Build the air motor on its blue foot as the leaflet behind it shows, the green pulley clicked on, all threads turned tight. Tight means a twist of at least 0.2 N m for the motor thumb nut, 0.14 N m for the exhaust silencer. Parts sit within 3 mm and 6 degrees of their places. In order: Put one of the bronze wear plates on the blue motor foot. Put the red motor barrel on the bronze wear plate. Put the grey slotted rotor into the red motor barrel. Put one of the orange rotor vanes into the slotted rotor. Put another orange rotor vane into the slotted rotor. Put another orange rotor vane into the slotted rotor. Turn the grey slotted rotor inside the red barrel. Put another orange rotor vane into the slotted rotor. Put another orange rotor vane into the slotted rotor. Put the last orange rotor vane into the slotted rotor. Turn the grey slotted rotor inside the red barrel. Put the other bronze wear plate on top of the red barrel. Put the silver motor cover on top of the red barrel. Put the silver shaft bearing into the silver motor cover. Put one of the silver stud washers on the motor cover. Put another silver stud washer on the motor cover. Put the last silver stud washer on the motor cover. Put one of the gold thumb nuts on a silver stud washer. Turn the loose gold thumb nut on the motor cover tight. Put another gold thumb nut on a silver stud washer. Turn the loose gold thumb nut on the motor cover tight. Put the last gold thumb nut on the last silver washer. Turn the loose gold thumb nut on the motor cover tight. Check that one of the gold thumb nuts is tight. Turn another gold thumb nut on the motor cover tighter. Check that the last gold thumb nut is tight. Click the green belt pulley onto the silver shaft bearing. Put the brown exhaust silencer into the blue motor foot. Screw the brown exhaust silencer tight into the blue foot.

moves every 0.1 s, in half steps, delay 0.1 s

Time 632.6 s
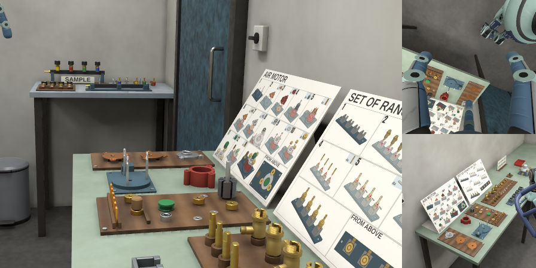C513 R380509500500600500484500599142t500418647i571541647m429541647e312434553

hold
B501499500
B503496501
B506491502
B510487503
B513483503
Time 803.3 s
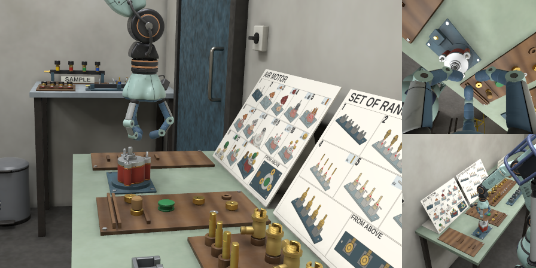C513 R473564513500600500554500416026t500479632i518511633m481510633e410442499

R581496422499536498500
R581502422499538498500
R582510424499538498500
R582518424499538498500
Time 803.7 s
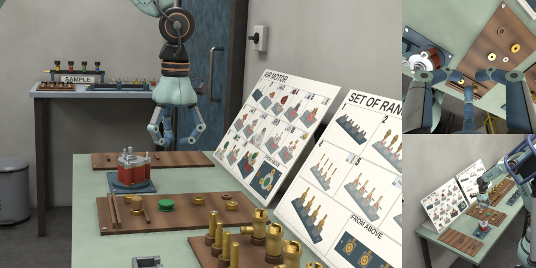C513 R491564496500600500529500404026t500479632i518511633m481510633e421447494

R579532426499534498500
R572548430499530498500
R556566447499522498500
R541578461499516498500
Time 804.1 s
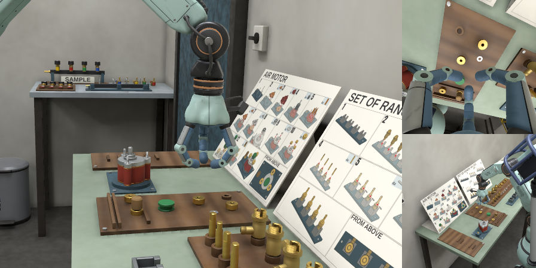C513 R507572481500600500505500400026t500479632i518511633m481510633e435458488

R524570478499510498500
R509550492
R500524500
R499508503
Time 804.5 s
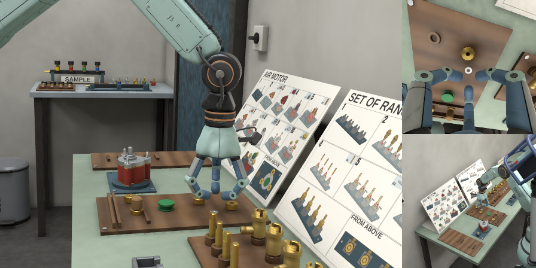C513 R511585476500600500499500400026t500479632i518511633m481510633e444468485

hold
R500500500
R500502500
R500514500
R498526501
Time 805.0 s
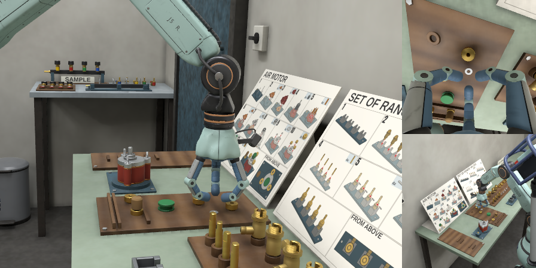C513 R512585477501600500499500400026t500479632i518511633m481510633e445468485

R498530501498500501500
R498528501
R500516500
hold
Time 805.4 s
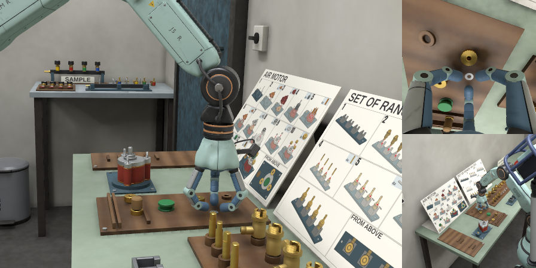C513 R511591477500600499499499400026t500479632i518511633m481510633e447471485

hold
R499504498
R499506498503500501500
R500508500
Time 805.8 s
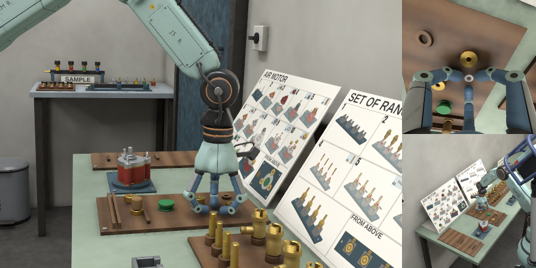C513 R511592477500600499499499400026t500479632i518511633m481510633e447472485

R500508500
hold
hold
Rt500505500i496498500m504498500
hold
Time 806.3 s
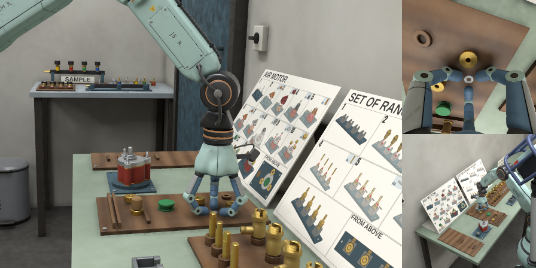C513 R511593477500600500499500400026t500479632i518511632m482510632e448472485

hold
Rt500503501i497498501m504498501
Rt500503501i497498501
Rt500503501i497498501m504498501
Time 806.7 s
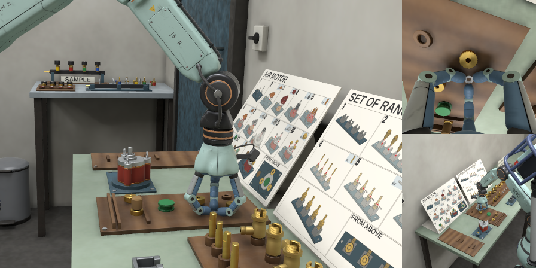C513 R511593477500600500499500400015t500485632i514508632m486508632e448472485

Rt500504500i496498500m504498500
Rt500500499i499499500m501500500
Rt500501498i497498497m503498497
Rt500502498i496497497m504498497
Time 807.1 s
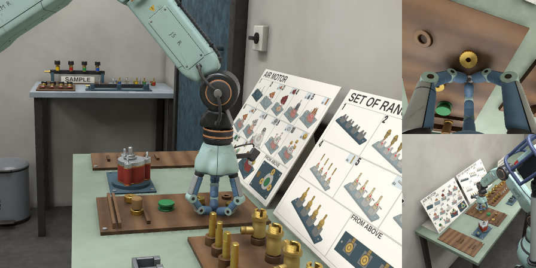C513 R511593477500600500499500400011t500487633i512507633m488507633e448472485

hold
Ri496498498
hold
hold
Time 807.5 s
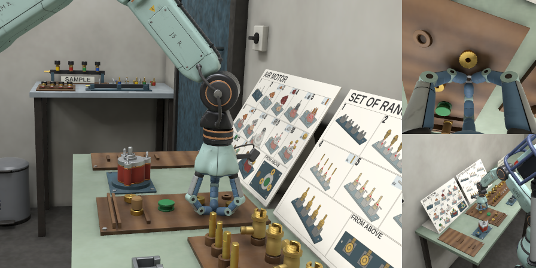C513 R511593477500600500499500400011t500487632i512507632m488507632e448472485

R500490500
R498476501
R497460502500498500500
R491446505498494501500
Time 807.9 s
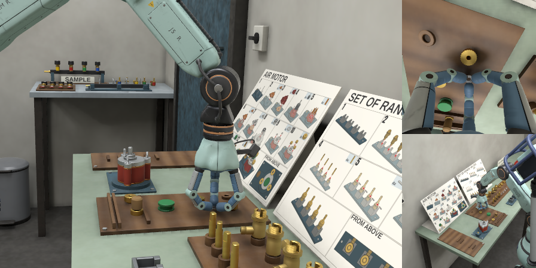C513 R511590477500600500499500400011t500486632i511507632m489507632e447471485

R474432518498482501500
R453428534500472500500
R432440549500460500500
R420460556500452500500i498497498m503497498
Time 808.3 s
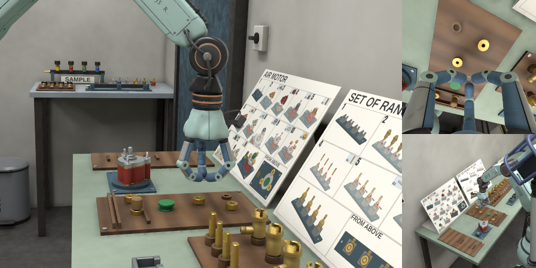C513 R503575482500600500515500401011t500486633i511507632m489507632e438460487

R411478562501444502500t500503498
R409490563501442502500
R412498563501446502500m502496498
R410500564501450502500
